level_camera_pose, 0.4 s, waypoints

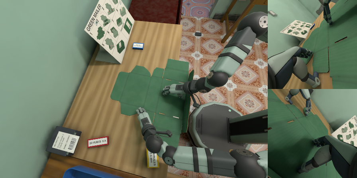R 170 697 255, -4 100 2, -96 -4 28, 81, tips 13 -11 103, 18 89 104, 2 89 105, -10 90 102. L 8 704 131, -9 97 23, 32 24 -91, 70, tips 5 -7 91, 17 -89 104, 3 -90 105, -10 -90 102. Base. Camera 1510, -7 92 40, 100 7 0
R542674314496600502404496528081t500500500i500500500m500500500r500500500 L502676283491597523532524409070t500500500i500500500m500500500r500500500 B500500500

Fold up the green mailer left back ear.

R543678314500600500404500527081t501501500m504503501 L502674283484586548529550419067t505497500
